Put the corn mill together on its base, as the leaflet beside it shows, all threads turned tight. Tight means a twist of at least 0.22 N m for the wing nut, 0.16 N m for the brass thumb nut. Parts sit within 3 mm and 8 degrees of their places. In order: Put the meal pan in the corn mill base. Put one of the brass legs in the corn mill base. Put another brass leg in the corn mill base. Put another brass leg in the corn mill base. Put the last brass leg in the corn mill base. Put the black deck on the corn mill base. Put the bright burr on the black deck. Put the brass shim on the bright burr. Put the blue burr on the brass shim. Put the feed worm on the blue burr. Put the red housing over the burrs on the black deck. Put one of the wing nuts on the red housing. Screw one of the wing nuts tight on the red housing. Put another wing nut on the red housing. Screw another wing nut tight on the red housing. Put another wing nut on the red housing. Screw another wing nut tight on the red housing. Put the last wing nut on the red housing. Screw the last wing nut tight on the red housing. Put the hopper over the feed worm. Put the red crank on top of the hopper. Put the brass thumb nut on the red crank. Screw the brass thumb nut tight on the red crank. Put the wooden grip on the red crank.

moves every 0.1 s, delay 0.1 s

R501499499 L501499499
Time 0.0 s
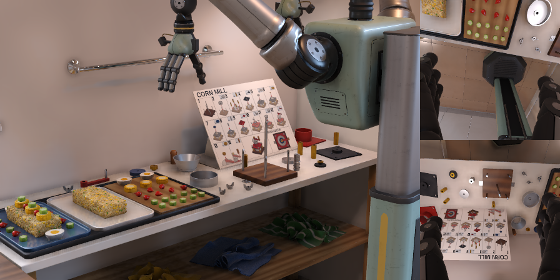C515 R569572822499600500432499427126t500425645i523574647m500574647r477574647e646499819 L485594755500600499568500574126t500576645i523426647m500426647r477426647e497508682

hold
R502499501
R504498504501500501500
R505496507
R507495509502499501500
R509494512502499502500e510498496
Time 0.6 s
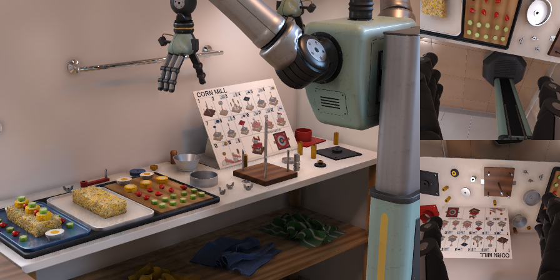C515 R570571825498600501432500426126t500425645i523574647m500574647r477574647e647499819 L485594755500600499568500574126t500576645i523426647m500426647r477426647e497508682

R511493515502499503500e513498495
R513491517503498503500
R516490520504498503500
R518490522504498503500e518499495
R521490523503498503500e520499493
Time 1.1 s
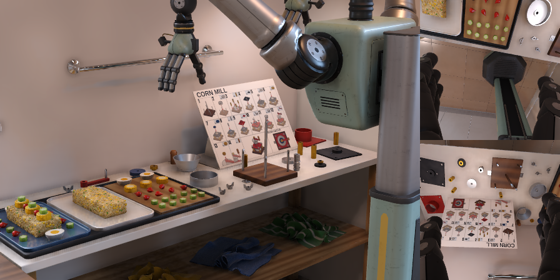C515 R577567835493600506435500424126t500425645i523574647m500574647r477574647e655498817 L485594755500600499568500574126t500576645i523426647m500426647r477426647e497508682

R523489524504498503500e522501493
R526489525504497504500e524503493
R529489526504497504500e526504493
R532491525505497504500e526506493
R534493526505496504500e528508493
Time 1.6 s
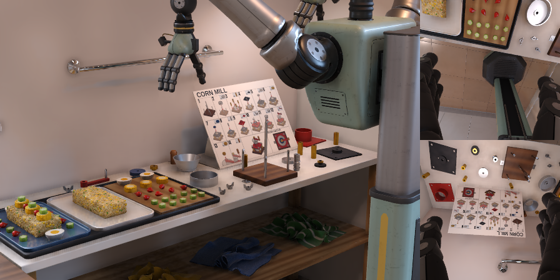C515 R591561849485598512439500421126t500425645i523574647m500574647r477574647e669500813 L485594755500600499568500574126t500576645i523426647m500426647r477426647e497508682

R535495524504495503500e527510494
R537497524504494503500e528513494
R538500523504494504500e529516494
R539503521504493504500e530518494
R538507519505492504500e528520495
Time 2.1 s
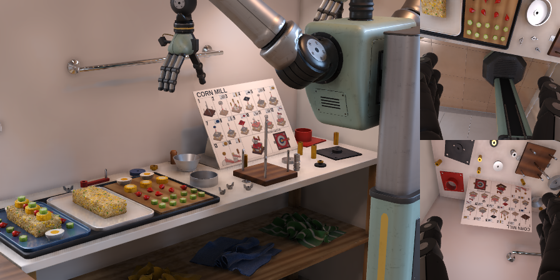C515 R610560863475595517448502415126t500425645i523574647m500574647r477574647e687507810 L485594755500600499568500574126t500576645i523426647m500426647r477426647e497508682

R536511517504492503500e527522496
R535516516504491503500e525525498
R532520515504489503500
R527523512504488503500
R523526510504487503500
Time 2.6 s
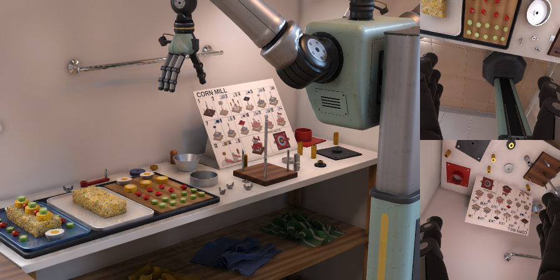C515 R629569873465592518464505407126t500425645i523574647m500574647r477574647e702521808 L485594755500600499568500574126t500576645i523426647m500426647r477426647e497508682

R518529508504485502500e515531505
R512531507504484502500e511533509
R507533505504482502500e509534510
R501533504505481502500e506534511
R496534503506480502500e503533512
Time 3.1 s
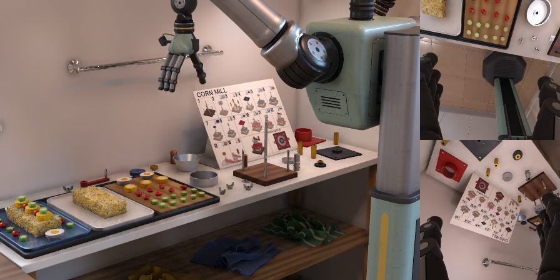C515 R636587878455588513494511401126t500425645i523574647m500574647r477574647e711539810 L485594756500600499568500574126t500576645i523426647m500426647r477426647e497508682

R491533501507480501500e499529513
R486531500507479501500e495528516
R482530499507477500500e493527518
R479528498508476500500e489524519
R477525498509476500500e488520518
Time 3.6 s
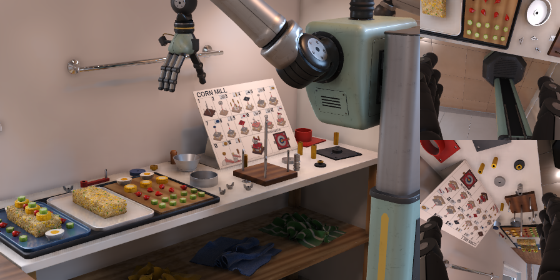C515 R629605879450586504534524409126t500425645i523574647m500574647r477574647e710555818 L485594755500600499568500574126t500576645i523426647m500426647r477426647e497508682

R476522498510476499500e486517519
R475519497511476499500e484515519
R475516497511475499500e483511519
R477513498511475498500e482505518
R478511498512476497500e482502517
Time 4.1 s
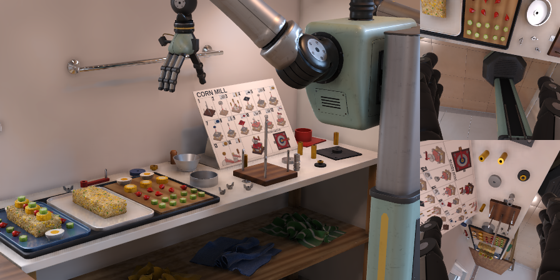C515 R615616879451587497571538441126t500425645i523574647m500574647r477574647e702564827 L485594755500600499568500574126t500576645i523426647m500426647r477426647e497508682

R479510498512476497500
R481507499512477497500
R484504501512478496500e482495513 Le500500501
R486502501512478495500e482491512
R486499504514475494500e481488513
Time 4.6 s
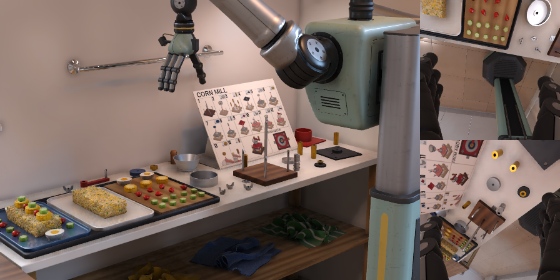C515 R605621879458590497589541482126t500425645i523574647m500574647r477574647e693565835 L485594756500600499568500574126t500576645i523426647m500426647r477426647e497508682

R489498505514476494500e480487511
R492498505512480494500e485487508
R496497505511483494500e487486506
R498495506510484494500e489486505
R499494506510485494500e488488505
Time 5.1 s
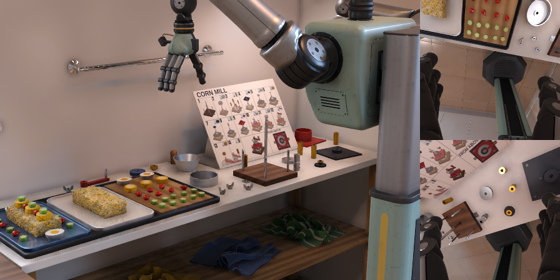C515 R601621883468595504591529528126t500425645i523574647m500574647r477574647e685558840 L485594756500600499568500574126t500576645i523426647m500426647r477426647e497508682

R501493507509486494500e489487504
R501493507508488494500e490486503
R502493506507489495500e491487502
R503493506507490495500e494489501
R504493506506492495500e494490501
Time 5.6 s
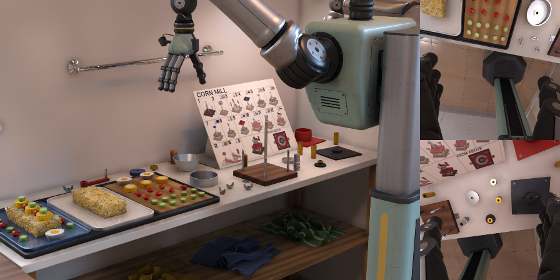C515 R602618888477597512583513553126t500425645i523574647m500574647r477574647e681551841 L485594755500600499568500574126t500576645i523426647m500426647r477426647e497508682

R504493505505493496500e495489500
R504494504505494496500
R503494503504495497500
R502496502503496498500
R502496501502497498500
